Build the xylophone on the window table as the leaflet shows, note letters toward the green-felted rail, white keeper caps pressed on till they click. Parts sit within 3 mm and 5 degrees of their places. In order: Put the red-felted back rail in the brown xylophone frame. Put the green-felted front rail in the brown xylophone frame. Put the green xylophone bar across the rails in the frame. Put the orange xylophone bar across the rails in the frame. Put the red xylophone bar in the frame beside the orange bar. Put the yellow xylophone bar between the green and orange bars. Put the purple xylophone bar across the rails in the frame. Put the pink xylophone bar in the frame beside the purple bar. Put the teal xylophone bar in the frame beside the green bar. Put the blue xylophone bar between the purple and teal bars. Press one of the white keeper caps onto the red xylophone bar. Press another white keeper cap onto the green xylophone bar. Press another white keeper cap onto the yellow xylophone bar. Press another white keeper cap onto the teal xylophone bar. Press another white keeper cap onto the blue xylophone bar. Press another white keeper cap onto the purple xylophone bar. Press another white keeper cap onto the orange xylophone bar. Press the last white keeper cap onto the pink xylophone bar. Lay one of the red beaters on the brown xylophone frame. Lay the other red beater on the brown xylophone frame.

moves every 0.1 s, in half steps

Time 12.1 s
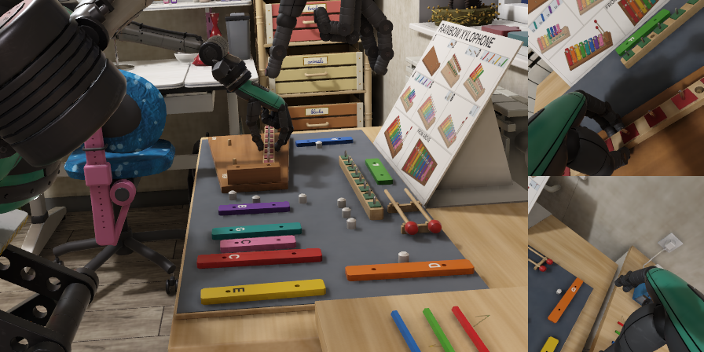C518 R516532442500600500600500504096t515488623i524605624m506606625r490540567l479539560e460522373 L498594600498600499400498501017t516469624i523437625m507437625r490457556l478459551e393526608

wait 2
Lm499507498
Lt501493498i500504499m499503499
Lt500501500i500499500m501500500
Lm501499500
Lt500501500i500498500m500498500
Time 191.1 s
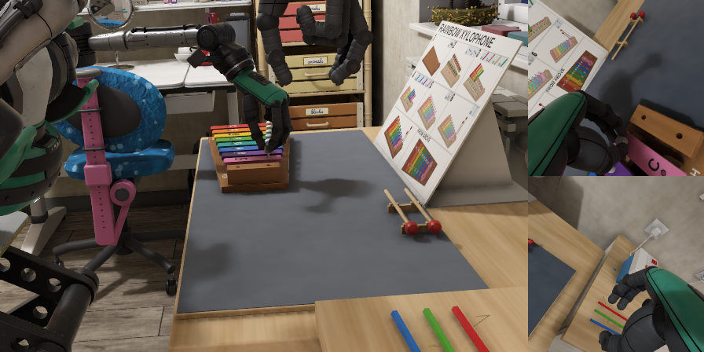C518 R511530420500600500600500504036t515521624i524573625m506572625r490540566l479539560e444527361 L498585565499600499412500547006t515463624i523442625m506442625r490457556l478458551e400539609

L500508500
Lt499490497
hold
hold
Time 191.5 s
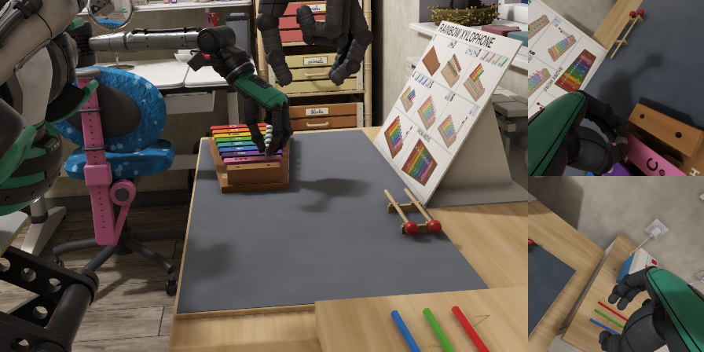C518 R511530420500600500600500504036t515521624i524573625m506572625r490540566l479539560e444527361 L498586565499600499412500547006t515463624i523442625m506442625r490457556l478458551e400539609

L500502500t503483493i499507498m500508496
L500508500t503478490i499509497m500511495
L498512499t503478490
L498514499t502477490i498511496m499512495
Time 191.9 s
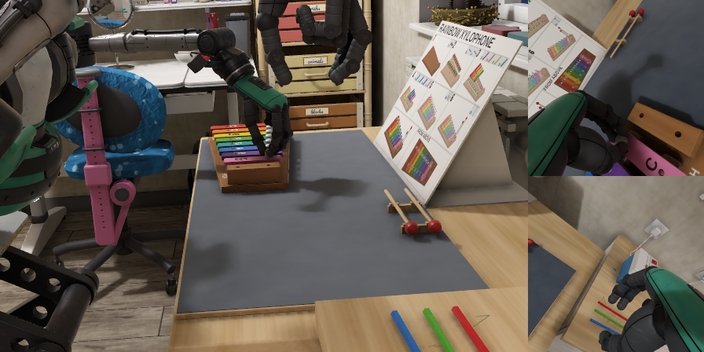C518 R511530420500600500600500504036t515521624i524573625m506572625r490540566l479539560e444527361 L498587565500600499412500547004t516461623i524442625m507442625r490457556l478458551e400539609

L498516499
hold
hold
L499514502
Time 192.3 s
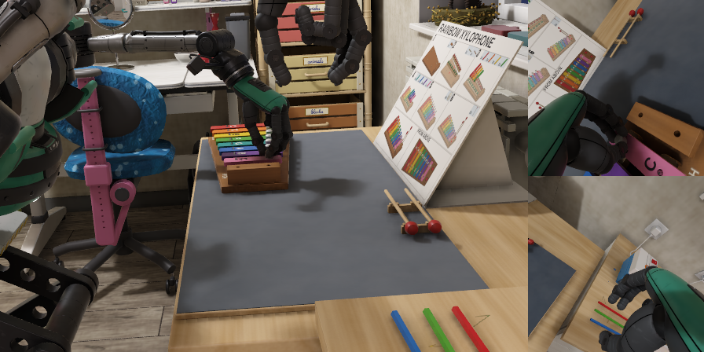C518 R510530419500600501600500504036t515521624i524573625m506572625r490540566l479539560e444527361 L498588565500600499412501547004t515461623i524443625m506442625r490457556l478458551e400539609

hold
hold
L499516502
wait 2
L500498500
L500494500t502483493i498507497m500509496
